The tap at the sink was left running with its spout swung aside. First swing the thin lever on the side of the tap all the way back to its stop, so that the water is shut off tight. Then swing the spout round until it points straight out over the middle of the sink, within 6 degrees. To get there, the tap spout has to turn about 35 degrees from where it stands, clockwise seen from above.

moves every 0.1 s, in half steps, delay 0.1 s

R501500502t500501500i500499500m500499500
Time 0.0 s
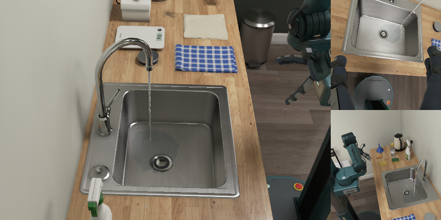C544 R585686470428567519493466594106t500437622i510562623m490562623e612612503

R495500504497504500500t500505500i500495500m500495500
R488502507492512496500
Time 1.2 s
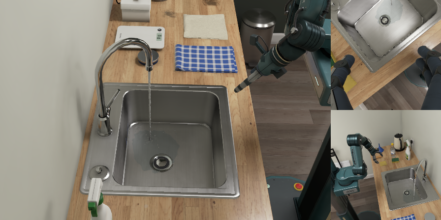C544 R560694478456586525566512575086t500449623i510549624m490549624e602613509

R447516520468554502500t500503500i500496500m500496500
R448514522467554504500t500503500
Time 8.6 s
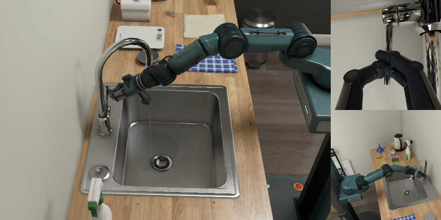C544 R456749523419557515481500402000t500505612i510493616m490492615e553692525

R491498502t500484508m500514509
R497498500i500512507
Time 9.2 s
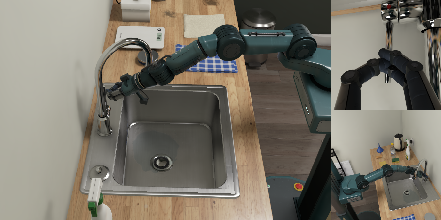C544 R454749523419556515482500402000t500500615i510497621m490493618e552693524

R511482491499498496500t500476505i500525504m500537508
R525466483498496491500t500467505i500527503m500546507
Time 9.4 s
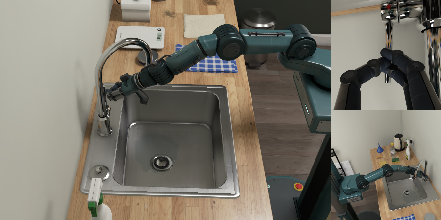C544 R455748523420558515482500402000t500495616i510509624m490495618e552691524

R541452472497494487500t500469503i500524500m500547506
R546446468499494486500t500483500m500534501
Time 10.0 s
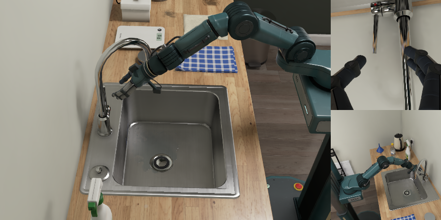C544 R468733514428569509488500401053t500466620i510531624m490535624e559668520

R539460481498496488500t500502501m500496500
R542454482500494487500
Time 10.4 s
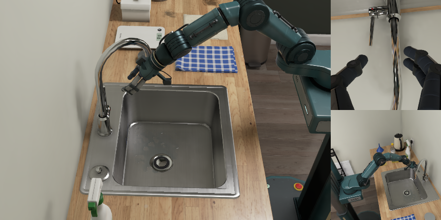C544 R475724510434575506492501400049t500468621i510531624m490531624e564661519

R547436495504486486500
R548432502506484488500
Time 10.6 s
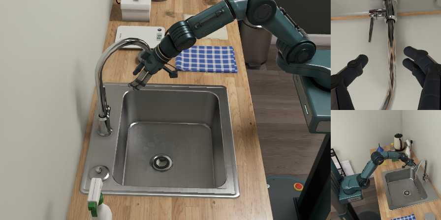C544 R480717508438578504496502400048t500468622i510531624m490530623e569657519

R547430513508482488500t500501501
R542430523510480490500
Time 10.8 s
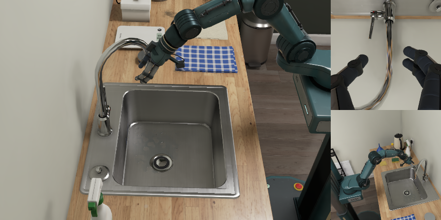C544 R486710509441581502503505400048t500468622i510530624m490530623e573653521

R535434533511478491500t500501500i500500499
R530438543512476493500
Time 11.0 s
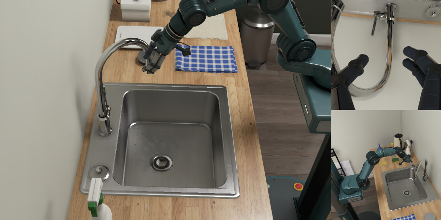C544 R490702512444583501511509401047t500469623i510530624m490530623e577650524

R521450548510476497500
R509462552507476499500
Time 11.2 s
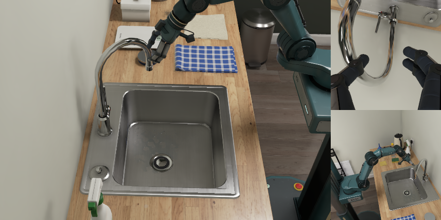C544 R493696516446584499521513403046t500469622i510530623m490530623e580649527

R496478555506476501500
R487490554504480502500
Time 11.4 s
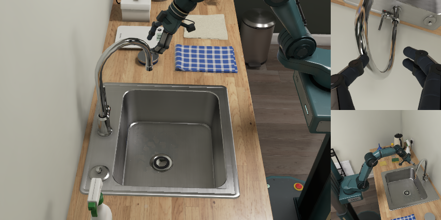C544 R493692522446584496529515406046t500469622i510530623m490530623e581648531

R485498545503484503500
R488502533501488504500
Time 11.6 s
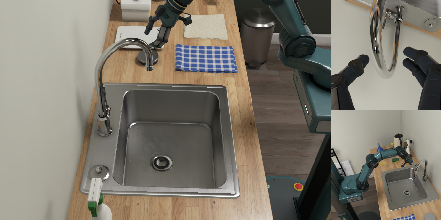C544 R491692527445584494536517408046t500469622i510530623m490530623e580649534

R494502518
hold
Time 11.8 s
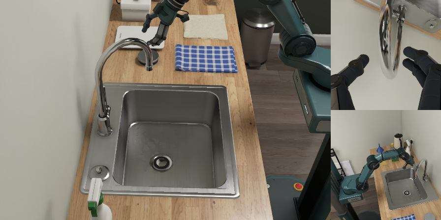C544 R489692530445583492539517410046t500469622i510530623m490530623e579650537

hold
hold
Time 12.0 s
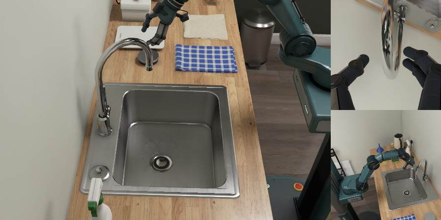C544 R489692531445583492539517410046t500469622i510530623m490530623e579651537

R503498500
R501502502t500505500i500495500m500495500
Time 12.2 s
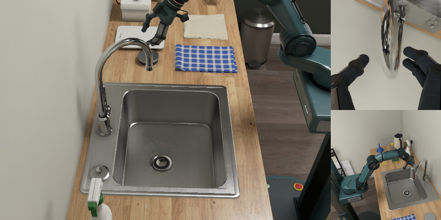C544 R489692530445583492539517410046t500469622i510530623m490530623e579651537

R494514499t500512500i500488500m500488500
R485526497t500512500m500488500
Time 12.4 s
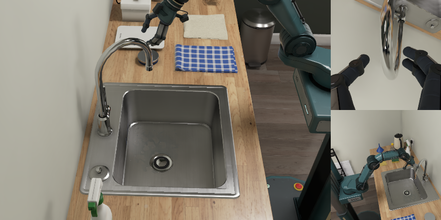C544 R489693530445583492539517410043t500471622i510528623m490529623e578651537

R482530497t500511500i500489500m500489500
R483528498499500498500t500509498i500493499m500493498
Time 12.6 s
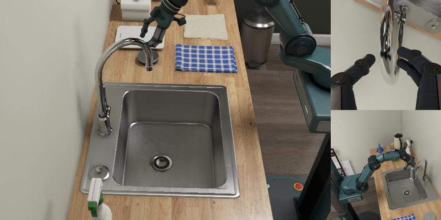C544 R487697530445583492539517410026t500480622i510520623m490520623e577652537

R493514501t500503500i500497500m500496500
R502502499t500505498i500497499m500495498
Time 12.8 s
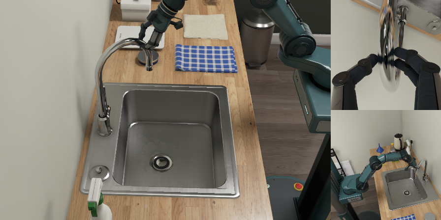C544 R485699530445583491539517410020t500483622i510517623m490517623e574654536

R506500495500504500500t500512495i500491497m500490497
R508500488500510500500t500519492i500486495m500486495
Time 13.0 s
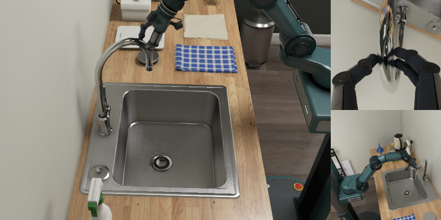C544 R485699530445583492539517409020t500483622i510517623m490516623e574654536

R513498481501514502500t500518492
R515498475501518502500
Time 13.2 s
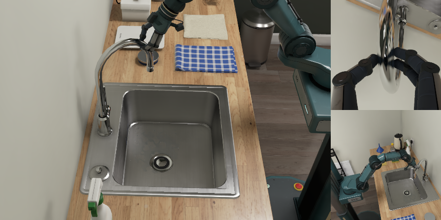C544 R486699528445583494535517408018t500484621i510516622m490516623e575653535

R516498472500522500500t500517493
R516498472498522501500i500488496
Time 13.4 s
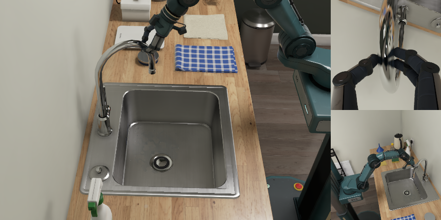C544 R487699525444583499528517405017t500484621i510516622m490515623e576652533

R514498470500522500500t500516493m500488496
R513498469500522500500
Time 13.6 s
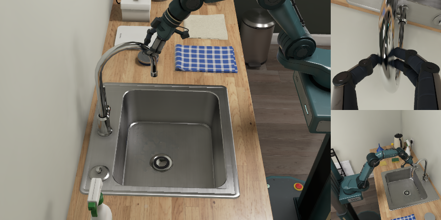C544 R489699522444583503519517403017t500484621i510516622m490516623e578650530

R513498469500522500500t500515494
R512498467500524500500i500489496
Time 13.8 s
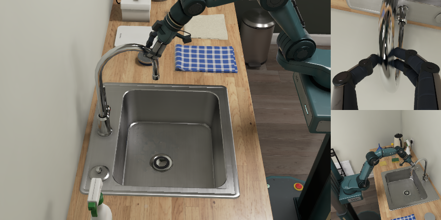C544 R490699518445583508511517402018t500484621i510516622m490516623e578650526

R509498467500526500500m500489496
R508498465500526500500
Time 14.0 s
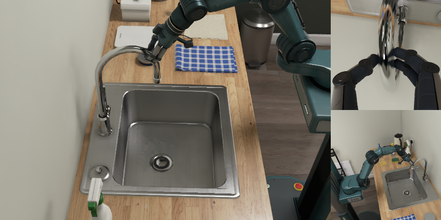C544 R491699515446583513502517401018t500484621i510516622m490516623e578650523

R506498467500524500500
R505498468500522500500
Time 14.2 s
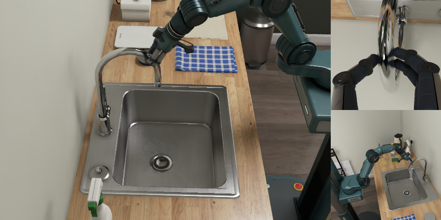C544 R491699511448583518492517402018t500484621i510516622m490516623e577650518

R504498476500518500500
R503498485501512502500
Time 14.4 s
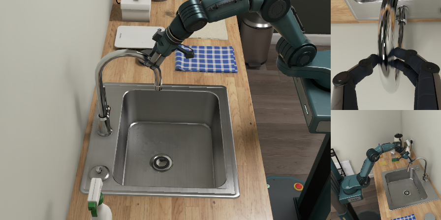C544 R492699507449583523484517403018t500484621i510516622m490516623e576651514

R503498495
R503498500498502501500
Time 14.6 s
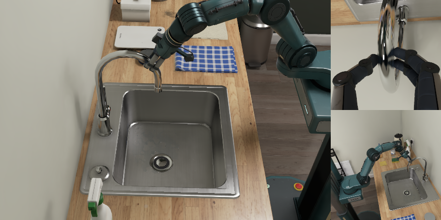C544 R492699506450583525480517403018t500484622i510516622m490516623e575652512

hold
R504498502500500500500t500514494
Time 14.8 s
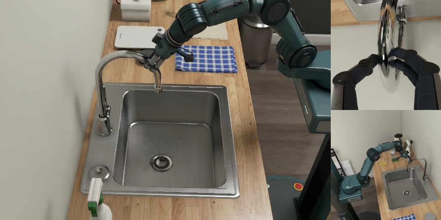C544 R492699506450583525480516403018t500484621i510516622m490516623e575652512

Rt500510497i500492498m500492498
Rt500503499i500498499m500498499
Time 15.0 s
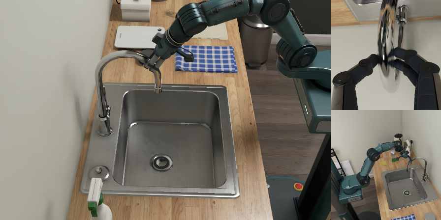C544 R492699506450583525480517403018t500484621i510516622m490516623e575652512

R507498502t500499500i500501500m500501500
R510496502t500498500i500502500m500502500
